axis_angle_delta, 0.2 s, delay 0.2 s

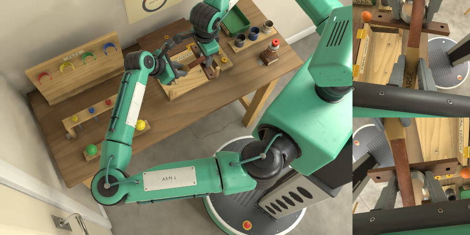R 443 11 272, -7 -5 -100, 91 -41 -4, 47. L 475 99 262, -28 -65 -71, -90 43 -4, 21. Base. Camera 101 572 1261, 25 -30 -92, -76 -65 0

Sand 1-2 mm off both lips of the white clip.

right position: 0.3 -0.4 0.0; rotation: 0.23 -0.86 -0.44 0.3; gripper: 4.1
left position: -1.5 -2.5 0.9; rotation: 0.03 -0.08 -1.00 2.6; gripper: 0.0
base: 0.0 0.0 0.0
